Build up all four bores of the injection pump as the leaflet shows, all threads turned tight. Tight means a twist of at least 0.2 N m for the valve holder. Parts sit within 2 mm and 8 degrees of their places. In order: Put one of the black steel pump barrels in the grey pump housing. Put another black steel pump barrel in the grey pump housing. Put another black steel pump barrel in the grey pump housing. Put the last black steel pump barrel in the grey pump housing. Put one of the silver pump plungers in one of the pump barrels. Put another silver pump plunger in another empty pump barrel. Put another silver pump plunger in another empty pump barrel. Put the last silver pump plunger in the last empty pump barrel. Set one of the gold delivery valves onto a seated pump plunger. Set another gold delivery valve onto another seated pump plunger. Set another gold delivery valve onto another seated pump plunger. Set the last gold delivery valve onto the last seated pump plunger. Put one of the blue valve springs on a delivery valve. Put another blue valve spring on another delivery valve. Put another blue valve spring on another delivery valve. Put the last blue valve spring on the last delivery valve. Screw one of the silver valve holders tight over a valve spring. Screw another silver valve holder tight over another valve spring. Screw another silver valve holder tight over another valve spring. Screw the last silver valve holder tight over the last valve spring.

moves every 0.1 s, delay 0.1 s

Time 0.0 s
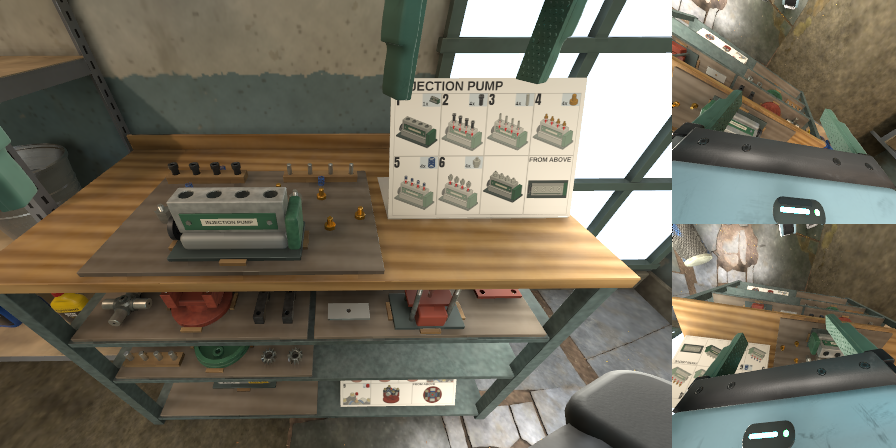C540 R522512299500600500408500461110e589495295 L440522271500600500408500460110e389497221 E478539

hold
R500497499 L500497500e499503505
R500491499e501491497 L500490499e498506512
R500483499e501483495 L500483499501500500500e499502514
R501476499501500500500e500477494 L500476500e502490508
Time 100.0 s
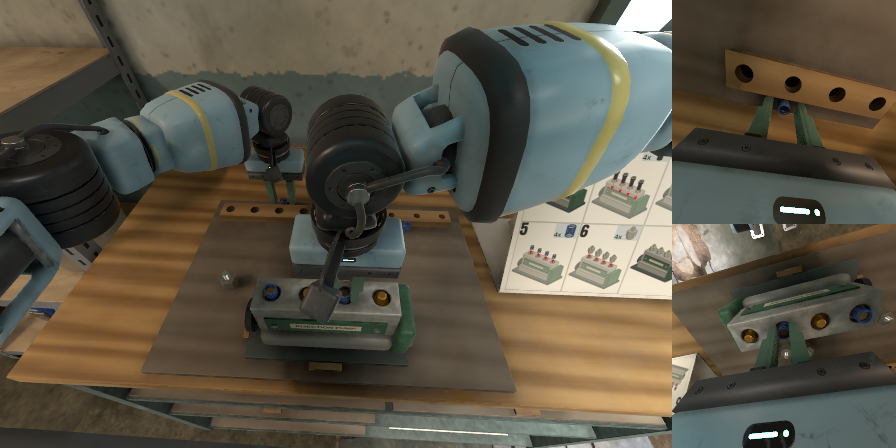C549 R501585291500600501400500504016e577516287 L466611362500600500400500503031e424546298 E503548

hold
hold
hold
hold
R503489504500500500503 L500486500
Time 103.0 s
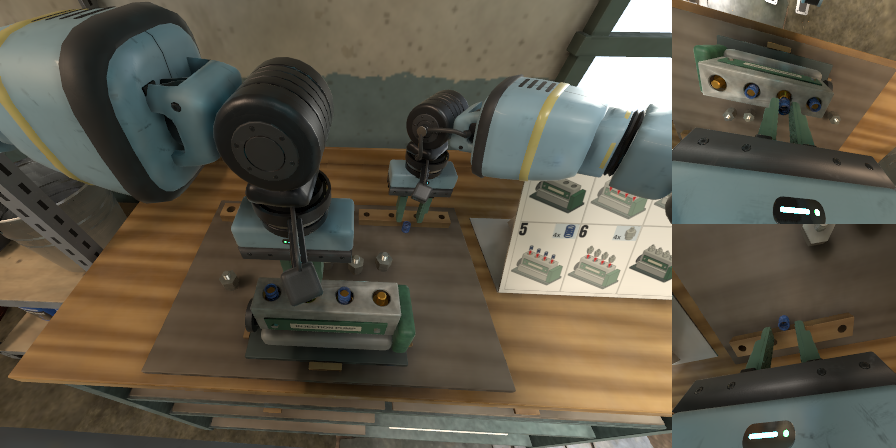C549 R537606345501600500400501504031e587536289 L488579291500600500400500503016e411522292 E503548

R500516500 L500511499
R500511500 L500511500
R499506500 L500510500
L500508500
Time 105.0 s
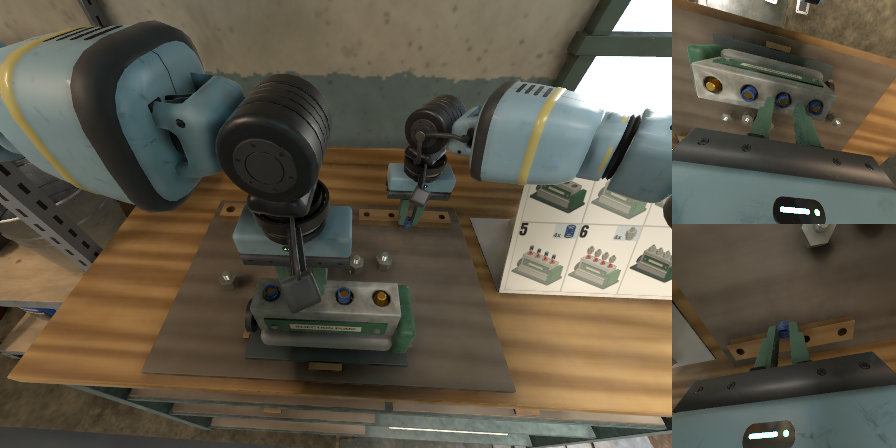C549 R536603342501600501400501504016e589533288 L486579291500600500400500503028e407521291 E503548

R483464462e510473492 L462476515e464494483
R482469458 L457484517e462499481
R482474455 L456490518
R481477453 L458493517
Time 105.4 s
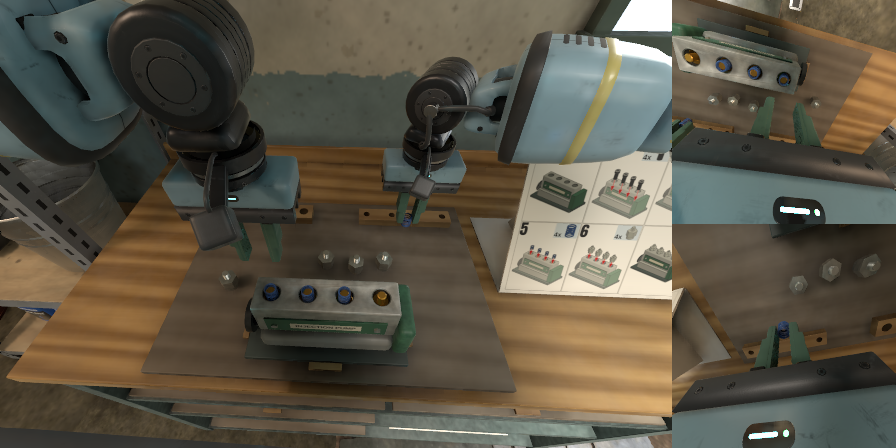C549 R529589328501600501400501504016e592524285 L472569297500600500400500503028e395519285 E503548

R480480451 L465497514
R479483451e497483496 L474500510
R480486451e493483497 L487501505
R481490453e492485498 L496501502
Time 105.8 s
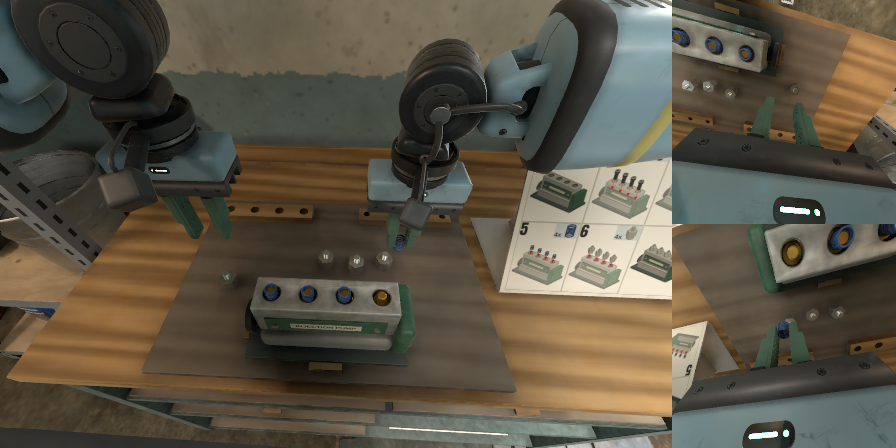C549 R521580308501600501400501504016e593517282 L457568303500600500400500503028e384522278 E503548

R485497462
R489503474
R494504488 L500500500
R498502497
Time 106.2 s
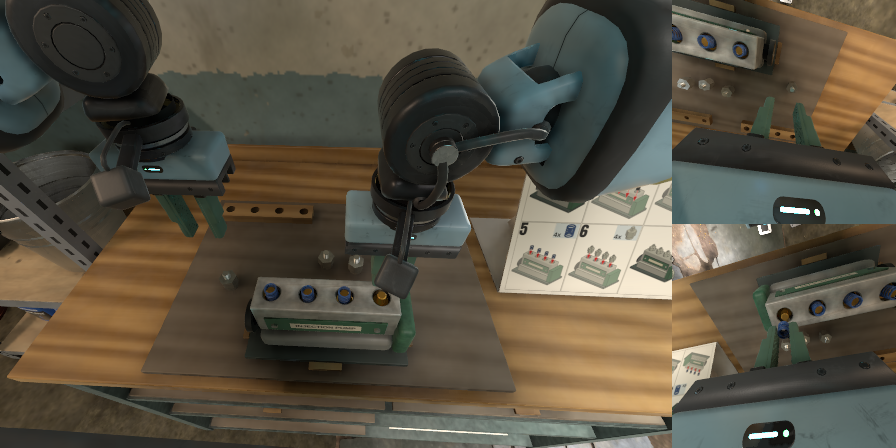C549 R514578291501600501400501504016e589513282 L456568303500600500400500503028e383522277 E503548

hold
hold
R500504500
R500508500
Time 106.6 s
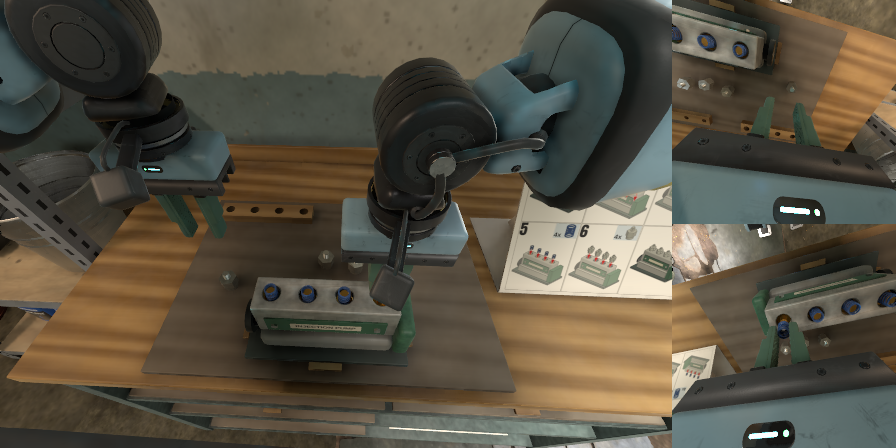C549 R514579290500600501400500504016e589513282 L456568303500600500400500503028e383522277 E503548

R500510500
R500511500
R500510500
R500508500
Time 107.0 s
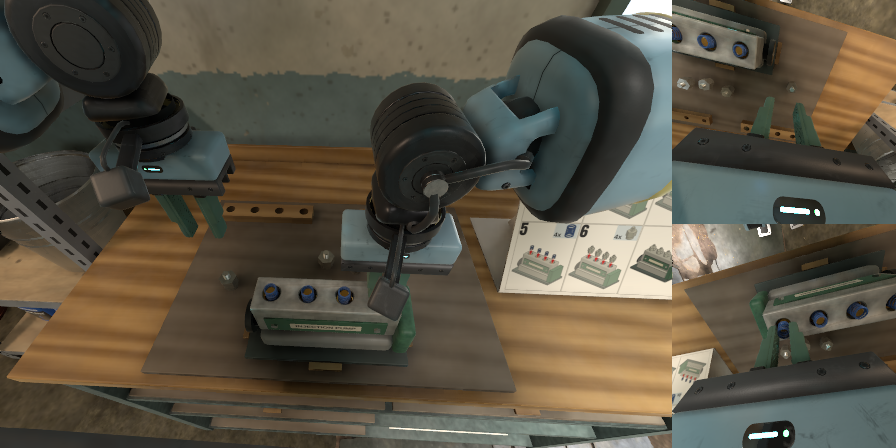C549 R514583290500600501400500504016e589515283 L456568303500600500400500503028e383522277 E503548

R500505500
hold
hold
hold
R500500500500500500512
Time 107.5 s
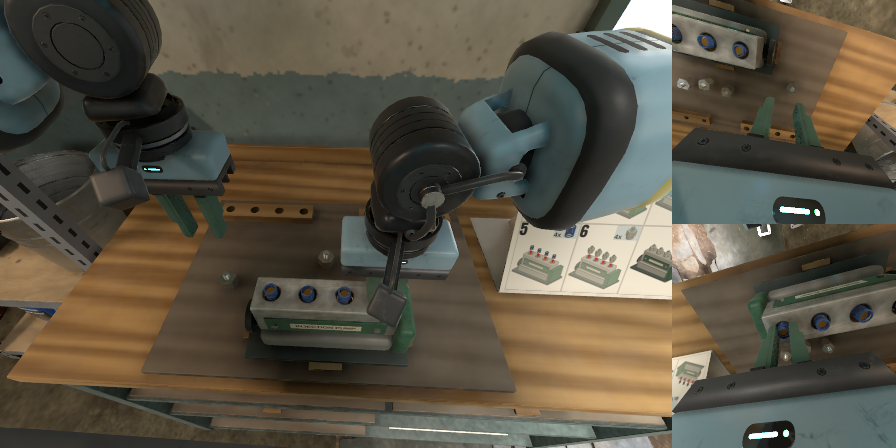C549 R514585290500600501400500504016e589517284 L456568303500600500400500503028e383522277 E503548

hold
hold
hold
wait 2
R502488500 L511505505500494500513
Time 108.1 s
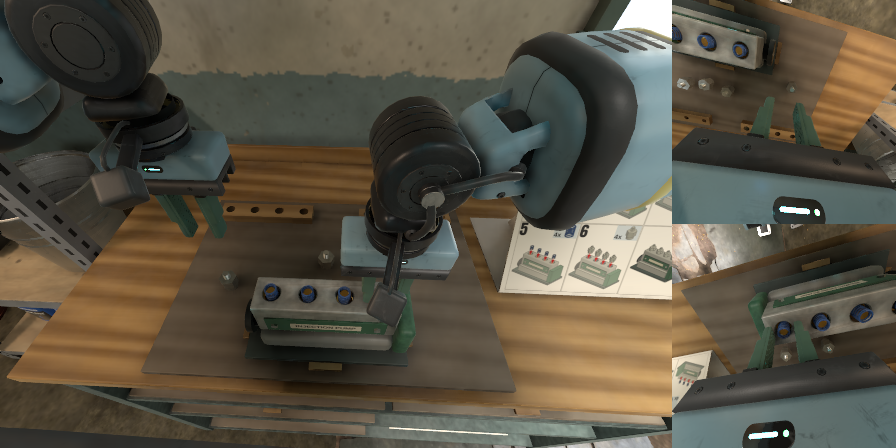C549 R514585290500600501400500504028e589517284 L456568303500600500400500503028e383522277 E503548

R506477502 L523510511500487500500
R518474506e516488488 L534515516500485500500
R530476510e527490483 L539519518500485500500
R539480512e533495480 L541522519500484500500
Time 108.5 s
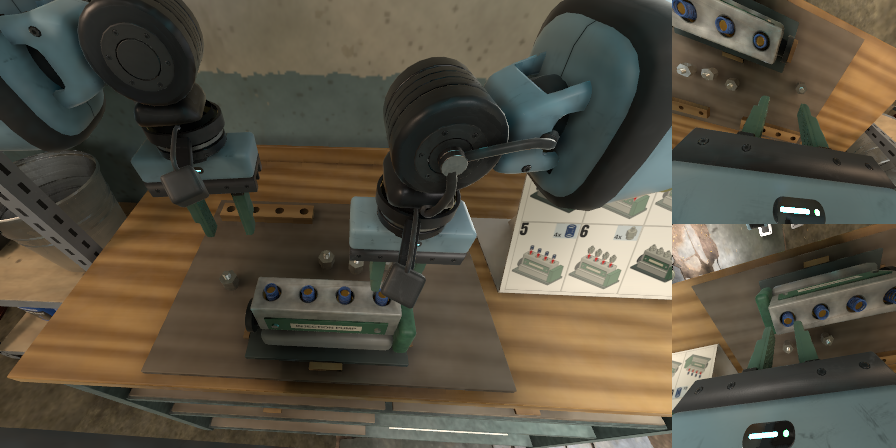C549 R517577291500600501400500504028e593513281 L464572307500600500401500488041e391523283 E503548

R542484513 L540525519500484500500
R542488513 L538528518501485500500
R540491512 L536531517501485500500e535510514
R533493510 L531534515500485499500
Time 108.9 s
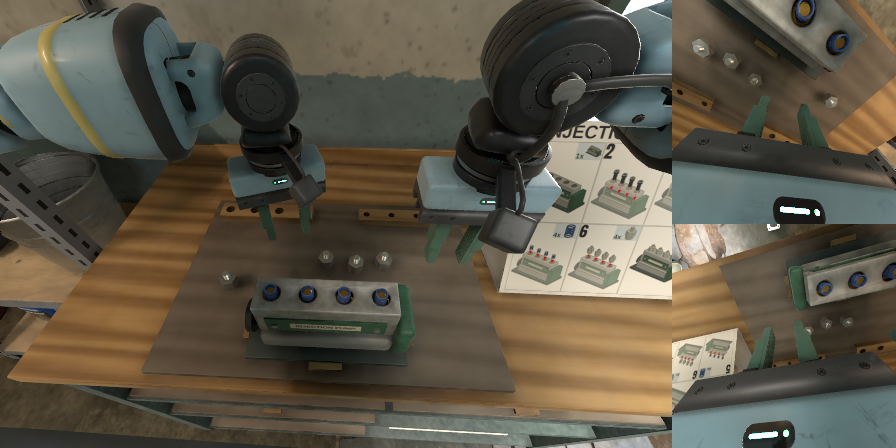C549 R535570297500600501400500504028e608513272 L481583316499600500406499465041e408526292 E503548

R524495508 L526536512500485499500
R512498504 L516533508500485500500
R503500501 L507527504501486500500
R499500500500499499500 L501515501501491499500
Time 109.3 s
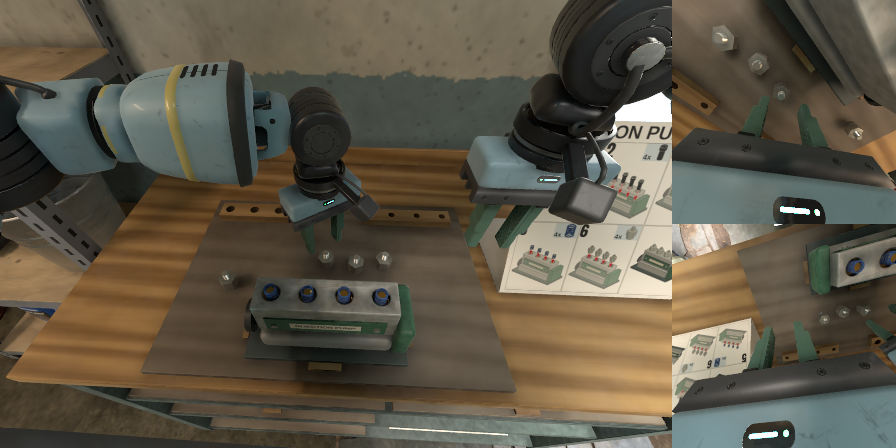C549 R546568300500600500400500504028e615515267 L492597321499600499417499445041e420533296 E503548

hold
hold
hold
L500511500
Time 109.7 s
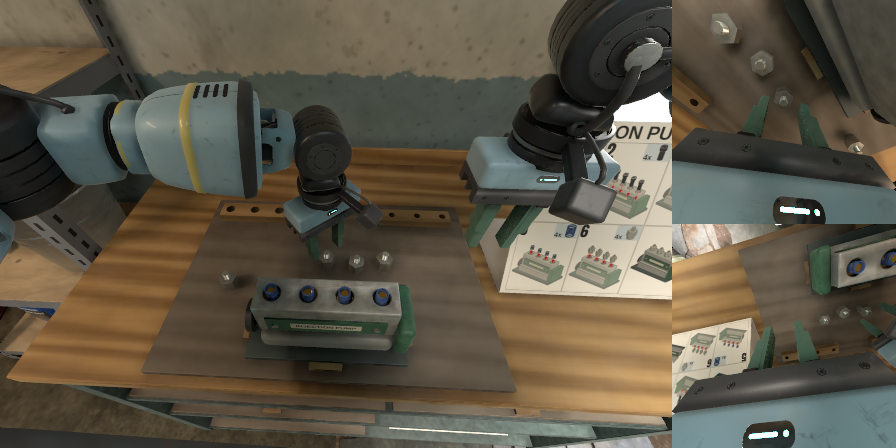C549 R546568300501600500400501504028e615515267 L493601321500600500422500438041e420535297 E503548

L500522500
L500523500e503509501
L500516501
L500508500
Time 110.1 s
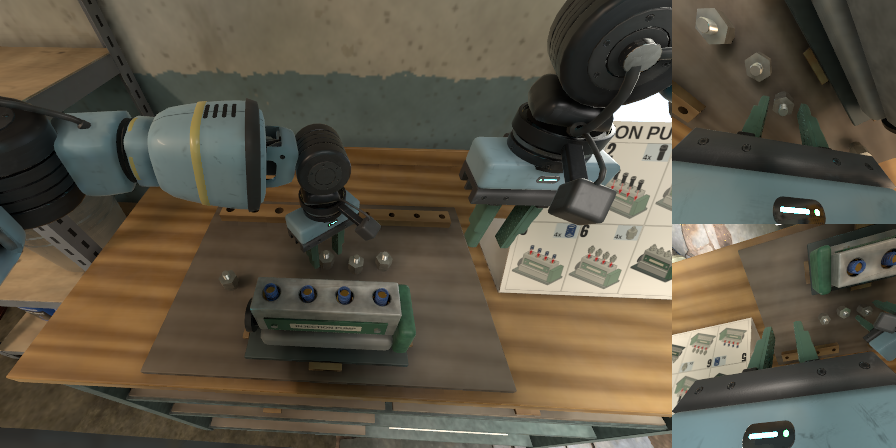C549 R546568300501600500400501504028e615515267 L493608321500600500421500438041e420538297 E503548

L500503500
hold
L500500500500500500460
L500500500
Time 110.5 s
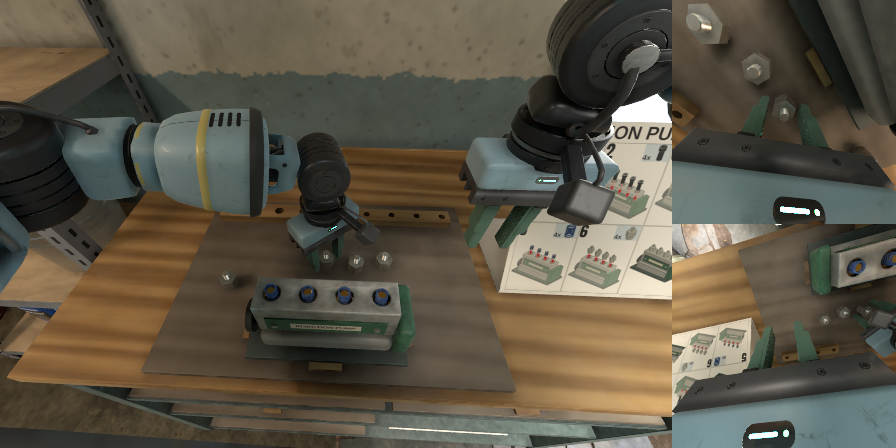C549 R546568300501600500400501503028e615515267 L493611321500600500421500438041e421539297 E503548

hold
hold
hold
hold
L500486499500497501500
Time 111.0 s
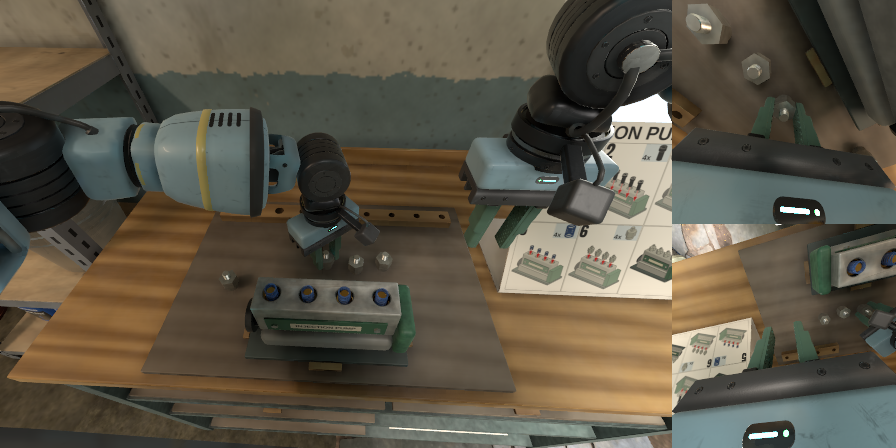C549 R546568300501600500400501504028e615515267 L493611321500600500421500438026e421539297 E503548

L499472497500493501500
L499460491500492500500
L498456483500492500500e490473495
L496456476500492500500e489473494
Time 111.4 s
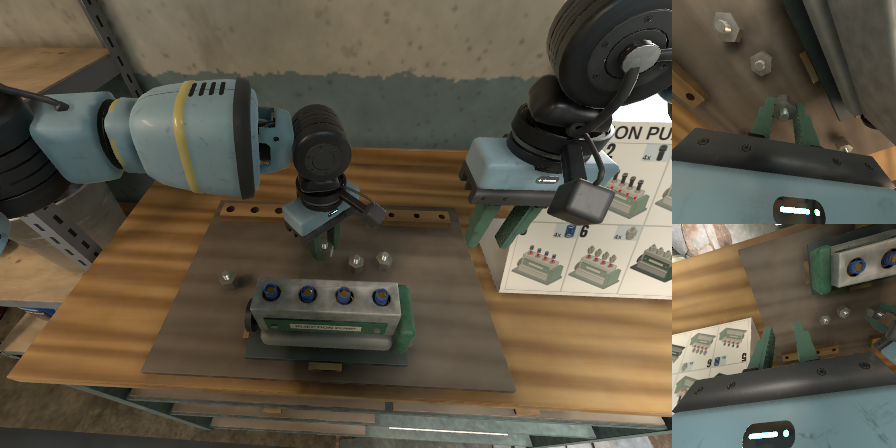C549 R546568300501600500400501504028e615515267 L492598319499600500428500431026e419534296 E503548

Re500500500 L495459472500492500500e489475493
L495463468500493500500e489475492
L494466465499493500500
L494472461499492500500
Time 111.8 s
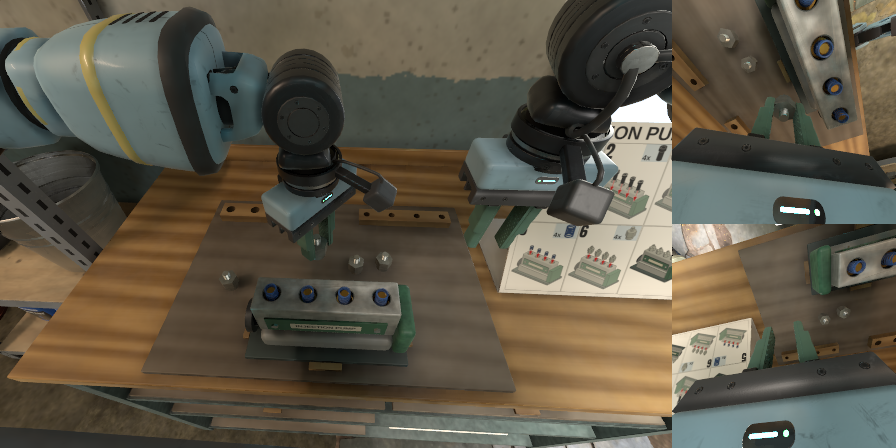C549 R546568300501600500400501504028e615515267 L490579304500600501437501422026e413520293 E503548

L494481461500492500500
L496496471500492500500
L498509483499493500500
L499510493499496500500
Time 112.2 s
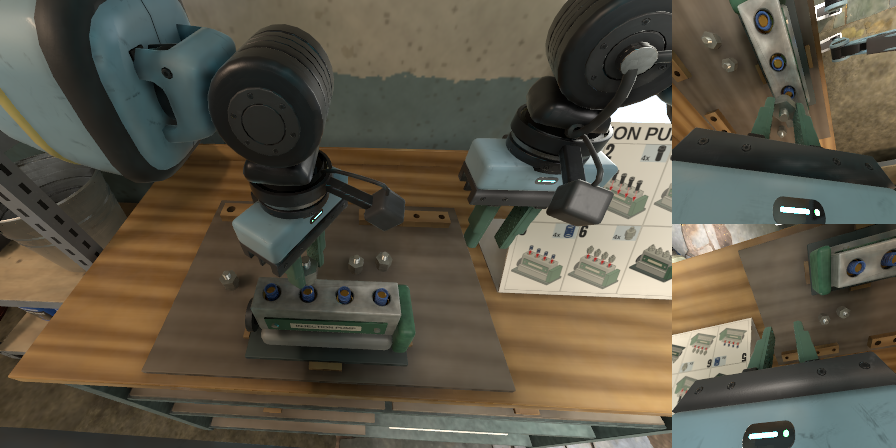C549 R546568300501600500400501504028e615515268 L489575292500600501446501416026e411517291 E503548

hold
hold
hold
L500503500
L500506500
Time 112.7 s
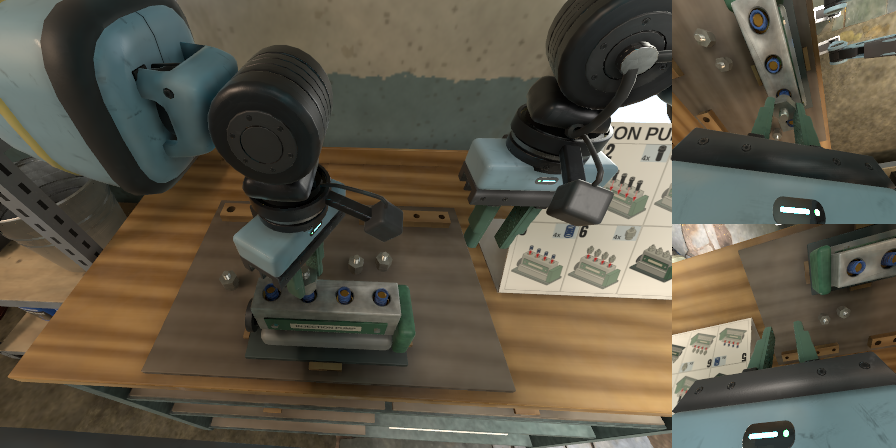C549 R546568300501600500400501504028e615515267 L488577291500600501448500415026e411518291 E503548

L500507499
L500506499
L500506500
L500506501
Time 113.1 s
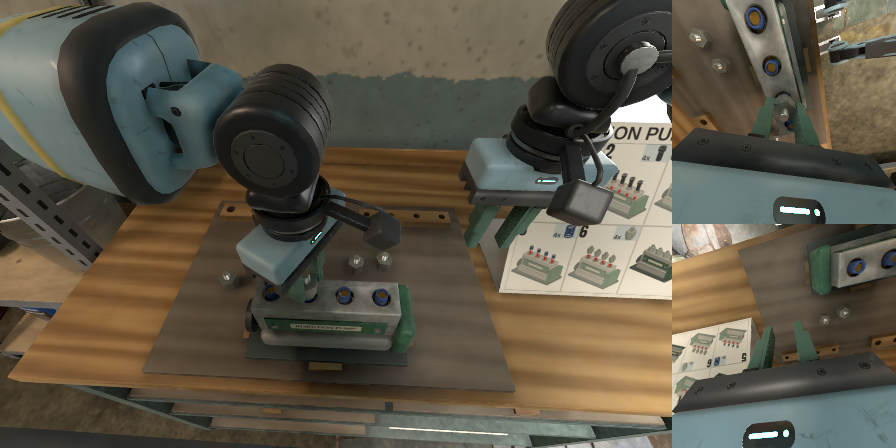C549 R546568300501600500400501504028e615515267 L488580290500600501448500415026e411519291 E503548

L500504501
hold
hold
L500501500
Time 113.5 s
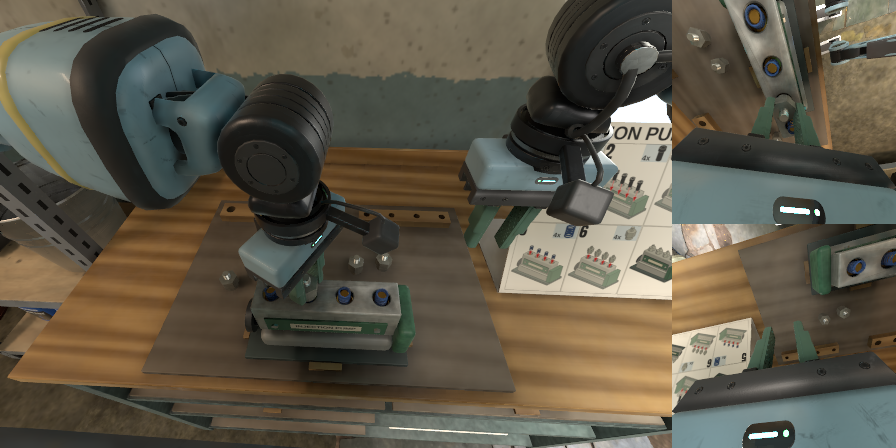C549 R546568300501600500400501504028e615515267 L488582291500600501448500415026e411520292 E503548

L500503500
L500505500
L500507501
L500507501
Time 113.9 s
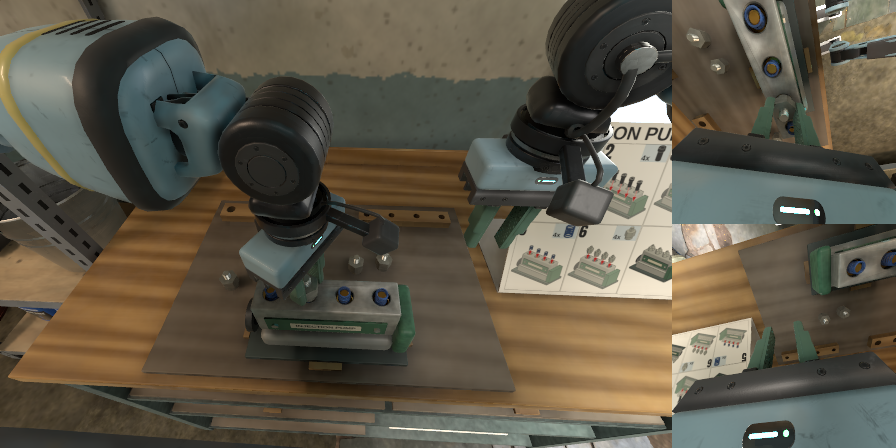C549 R546568300501600501400501504028e615515268 L488582291500600501447501415026e411521292 E503548

hold
hold
L500503501
L500499501e501496499
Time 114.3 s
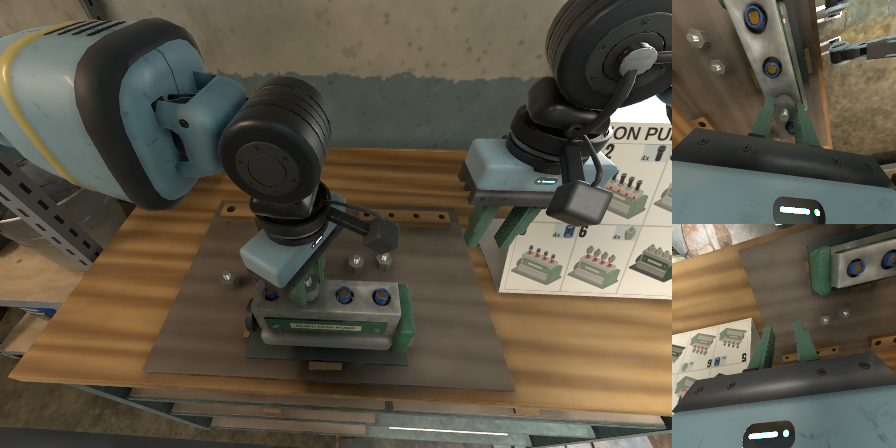C549 R546568300501600501400501504028e615515268 L488582291500600500447500415026e411521292 E503548

Le501496499
hold
L500501499
L500504499
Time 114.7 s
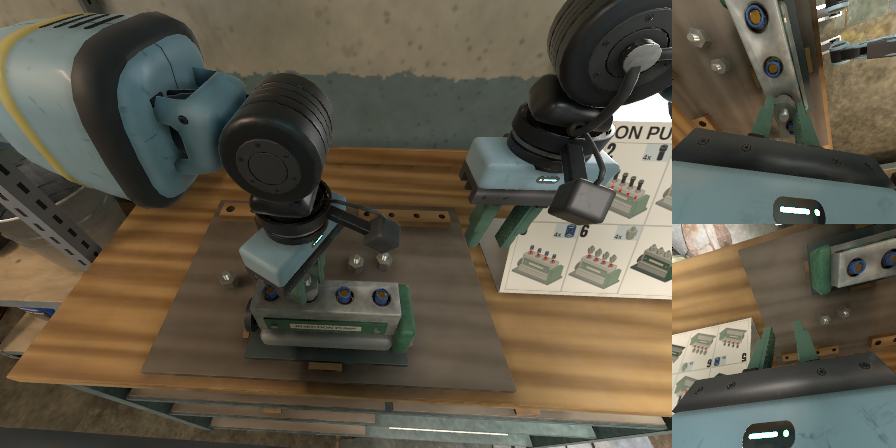C549 R546568300501600500400501504028e615515267 L488582291500600501448500415026e411519292 E503548

L500505500
L500504500
hold
hold
L500502500500523500500
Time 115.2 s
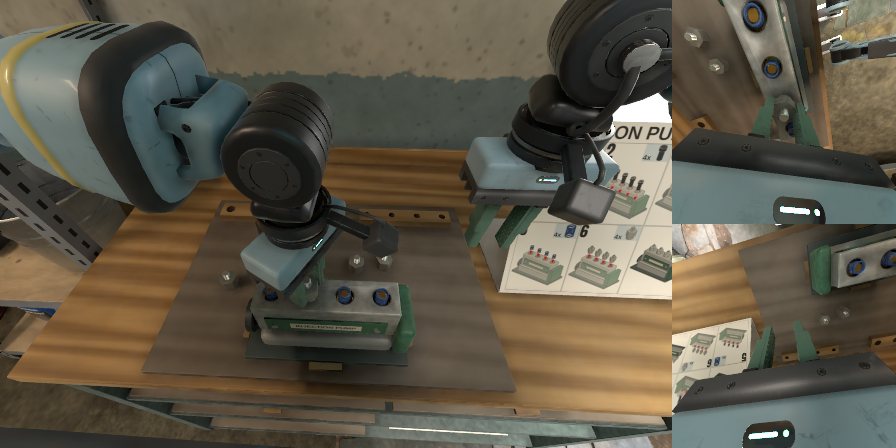C549 R546568300501600501400501504028e615515267 L488583291500600501448500415026e411520292 E503548

L500502500500546500500
L500502500500555500500e500508502
L500502500500556500500
L500502500500556500500
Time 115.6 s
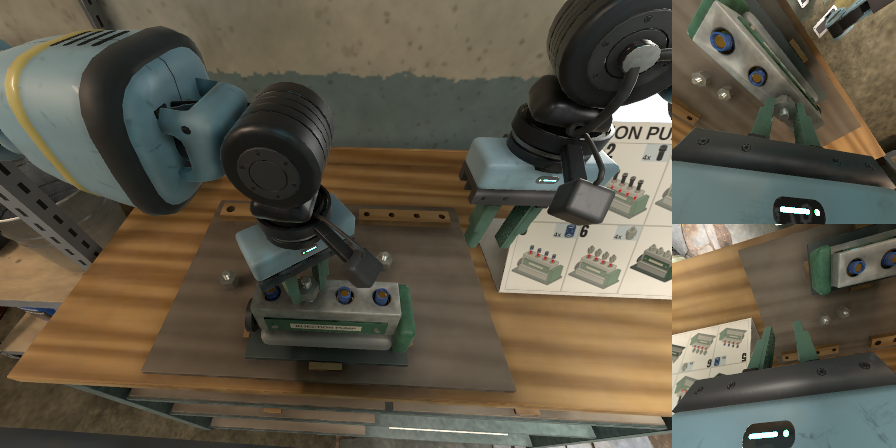C549 R546568300501600500400501504028e615515267 L488583291500600500411500454026e411523293 E503548

L500502500501556500500
L500502500501556500500e500506502
L500502500501556500500
L500502500501556500500
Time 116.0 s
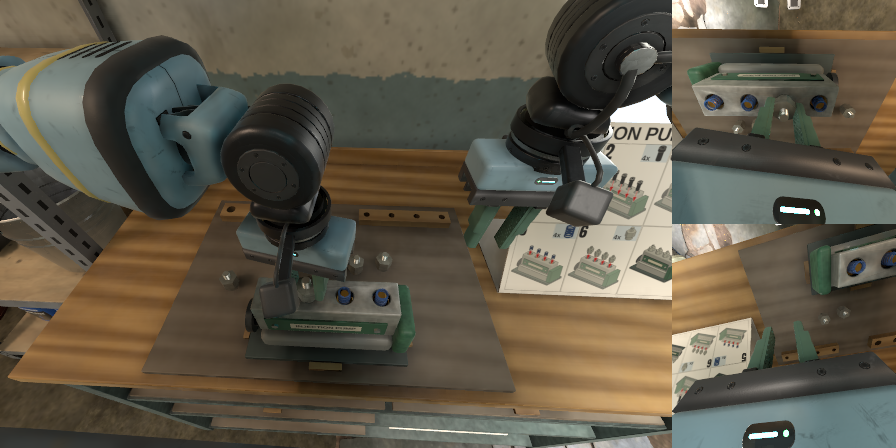C549 R546568300501600500400501503028e615515267 L488583291500600500406500534026e411526293 E503548

L500502500500557500500
L500502500500557500500e499506501
L500502500501556500500
L500502500501556500500
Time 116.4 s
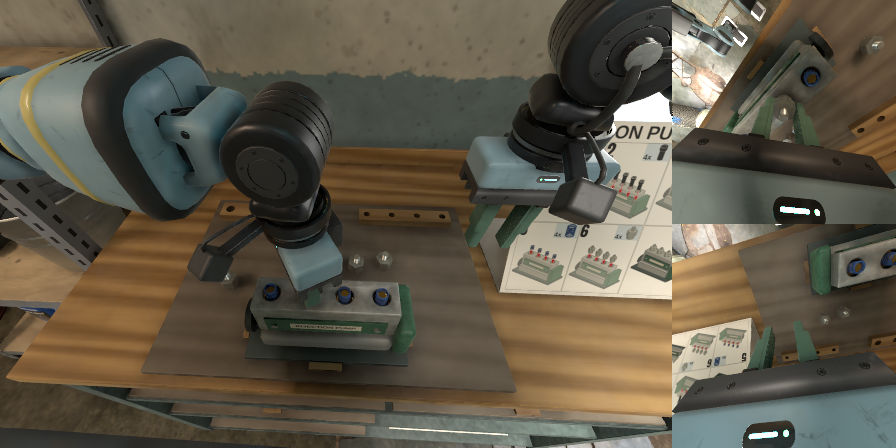C549 R546568300501600501400501504028e615515267 L488583291500600500473500596026e411530294 E503548

L500502500501556500500
L500502500501557500500e500507501
L500502500501557500500
L500502500501556500500e500506501
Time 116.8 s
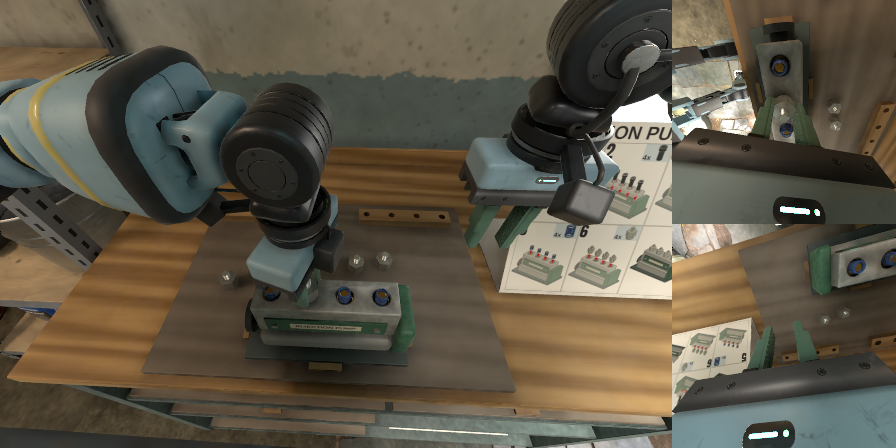C549 R546568300501600500400501504028e615515267 L488583291499600500544500590026e411532294 E503548

Re500497499 L500502500501556500500
L500502500501557500500
L500502500501557500500
L500502500501556500500
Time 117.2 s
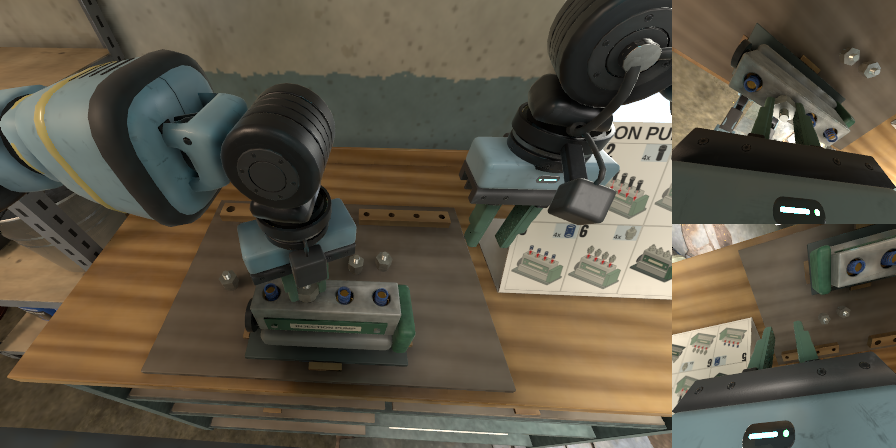C549 R546568300501600501400501504028e615515267 L488584291499600500596501527026e411535295 E503548

L500502500501556500500e500504500
L500502500500556500500
L500502500500556500500
L500502500501556500500
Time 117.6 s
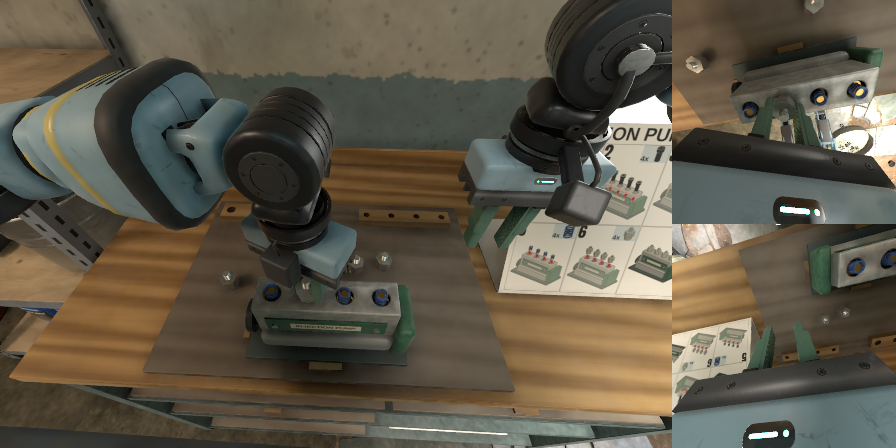C549 R546568301501600501400501504028e615515267 L488584291499600500585501447026e411538295 E503548

L500502500501554500500e500504501
L500502500501546500500
L500502500500535500511
L500502500500520500500
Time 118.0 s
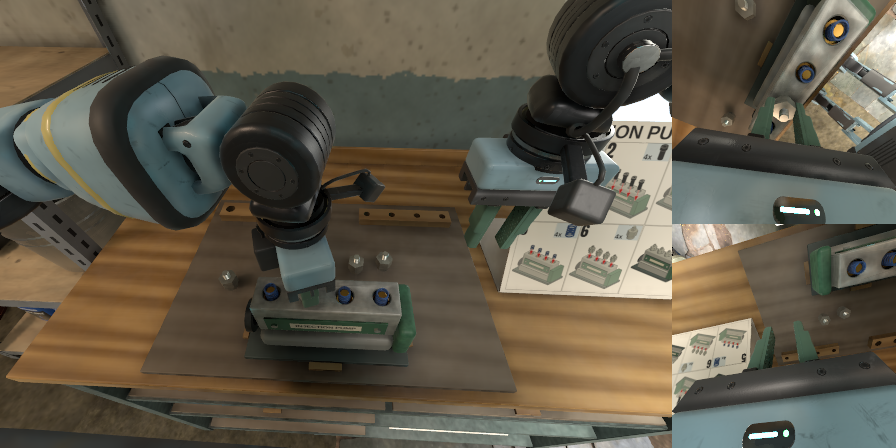C549 R546568300501600500400501503028e615515267 L488583290500600500524500403026e412538295 E503548

hold
hold
hold
hold
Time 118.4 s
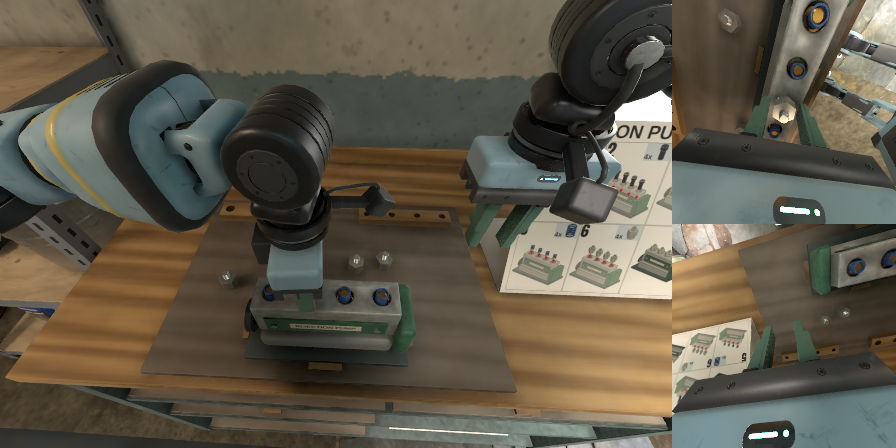C549 R546567300501600501400501504028e615514267 L488583290500600500506500400037e412539295 E503548

L500500500500477500500
L500499500500454500500e499493499
L500499500500445500500
L500499500500444500500
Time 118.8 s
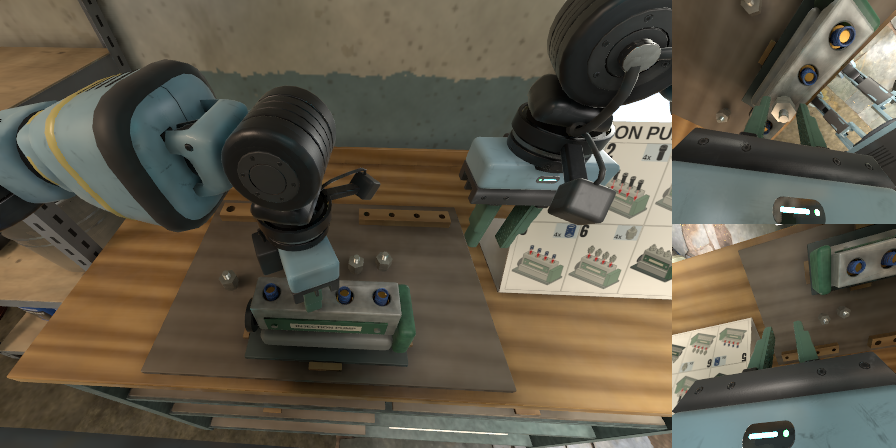C549 R546568300501600501400501504028e615515267 L488584291500600501548501412037e412539295 E503548

L500500500500444500500e499495500
L500499500500444500500
L500499500500444500500
L500500500500444499500e498494499
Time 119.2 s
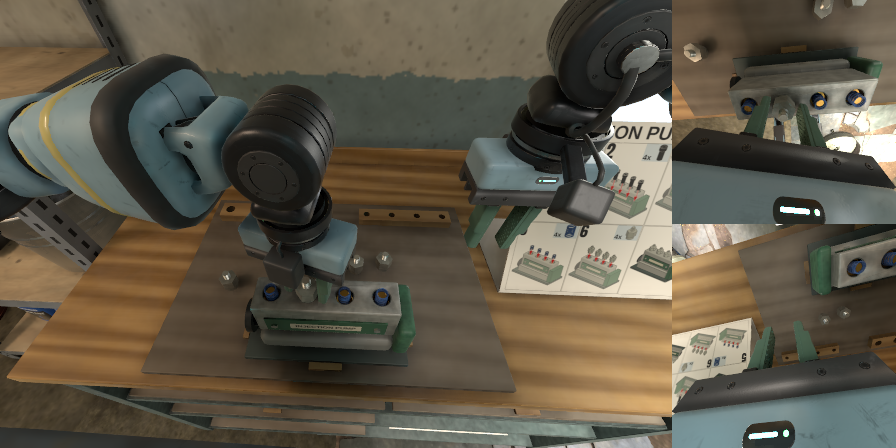C549 R546568300501600500400501503028e615515267 L488583290499600501597501477037e412536295 E503548

L500500500499444499500
L500500500499444500500
L500500500499444500500e500493499
L500500500500445500500
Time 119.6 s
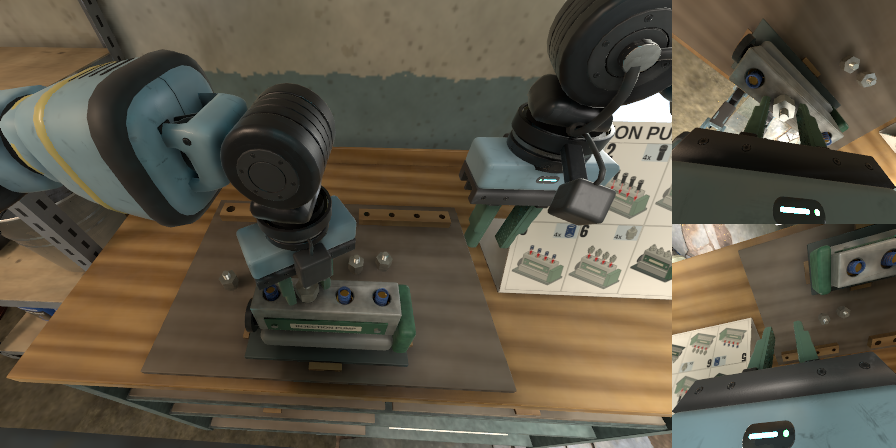C549 R546568300501600500400501504028e615515267 L488583291500600500576500565037e411533294 E503548

L499500500500445500500
L500501500499444500500e499493499
L500500501499444500500
L500499500500444500500
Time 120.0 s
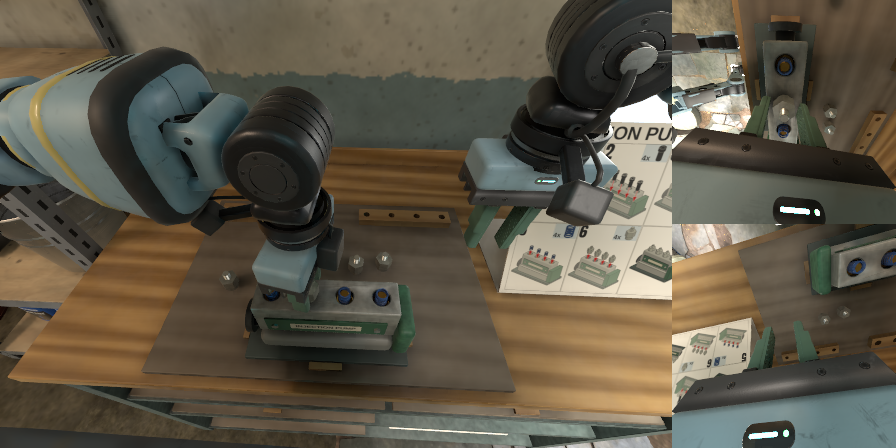C549 R546568300501600500400501504028e615515267 L488584291500600500503500600037e411531294 E503548

L500500500500444500500
L500500500500445500500e500493499
L500500500499445500500
L500500500499444500500e500490499
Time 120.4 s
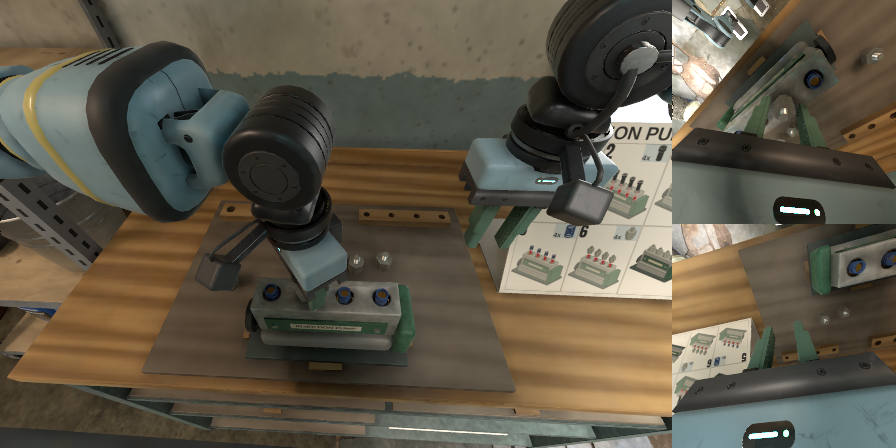C549 R546568300501600500400501503028e615515267 L488583291499600500428499569037e411528294 E503548

L500500500500444500500
L500500500500444500500
L500500500500444499500
L500500500500446499500e499493498
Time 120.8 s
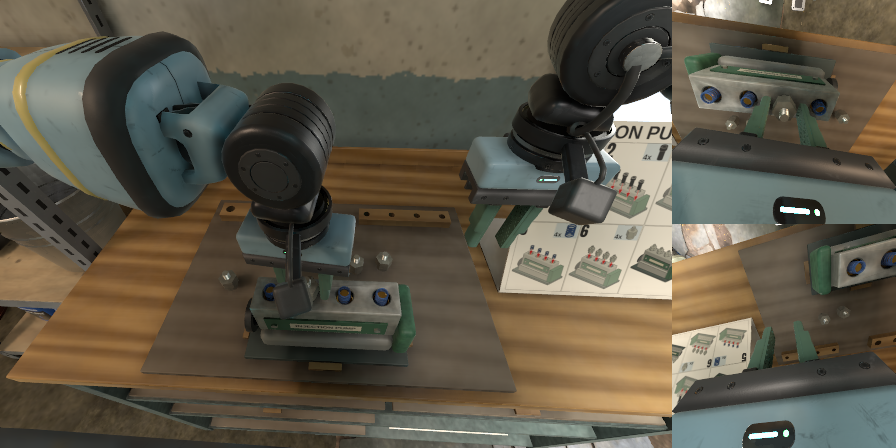C549 R546568300501600500400501504028e615515267 L488583291499600500400499503037e411525293 E503548

L500500500499452500500
L500500500499461500500
L500500500500477500500
hold
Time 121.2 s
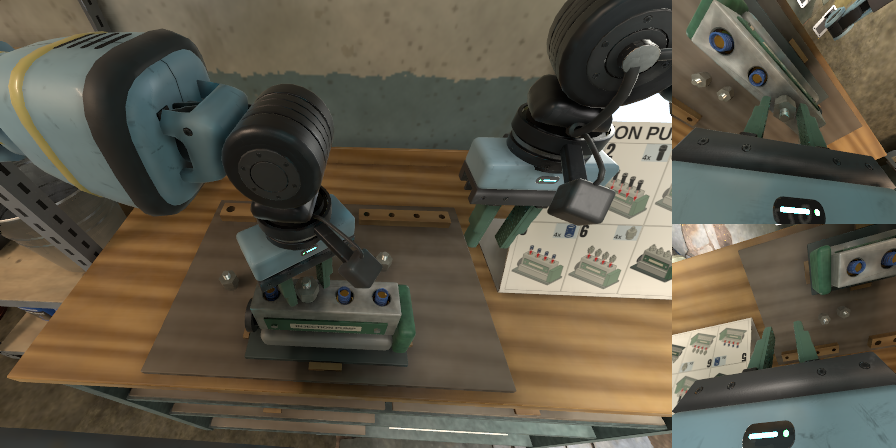C549 R546568300501600500400501504028e615515267 L488583291500600500419500442037e411523292 E503548

hold
L500500500500500500462
hold
hold
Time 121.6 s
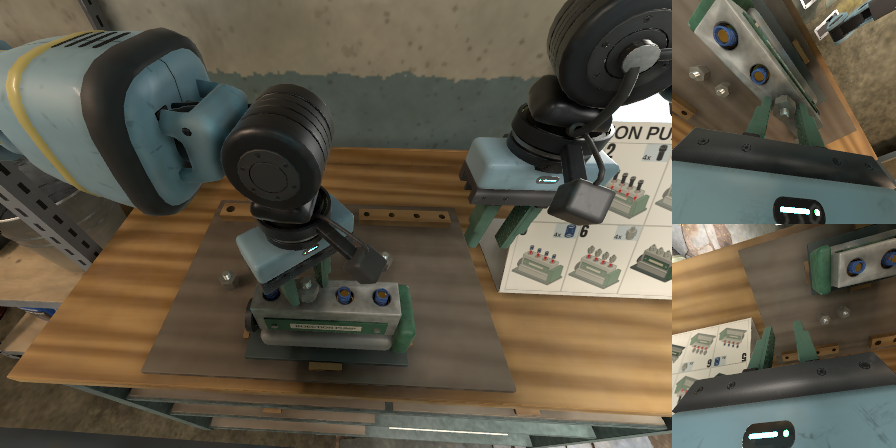C549 R546568300501600500400501504028e615515267 L488583291500600501421500439027e411522292 E503548

hold
L500500500500504500500
L500500500500524500500e500500500
L500500500500544500500
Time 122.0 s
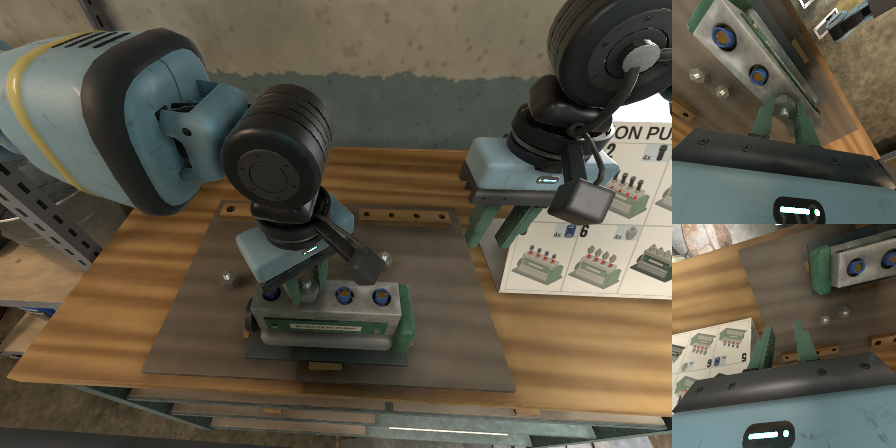C549 R546568300501600500400501504028e615515267 L488583291500600500417500445026e411523292 E503548

L500500500500553500500
L500500500501556500500
L500500500501556500500e500505502
L500500500500556500500
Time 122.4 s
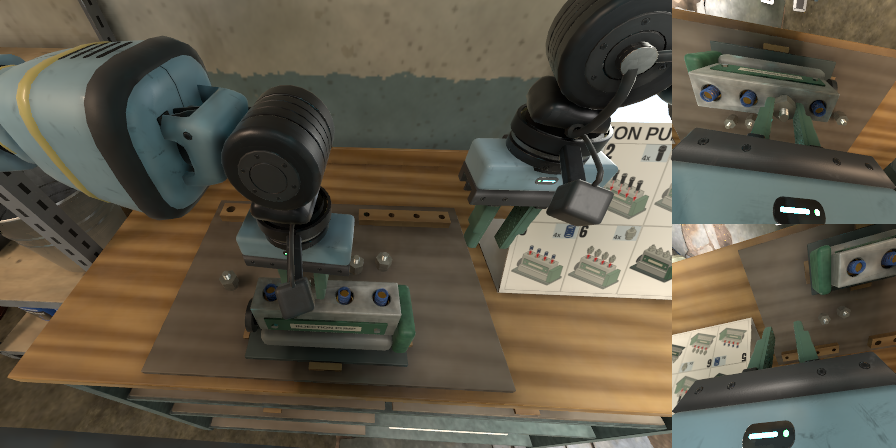C549 R546568300501600500400501503028e615515267 L488584291500600500402499521026e411526293 E503548

L500500500501556500500
L500500500501556500500
L500500500500556500500e499506501
L500500500500555500500
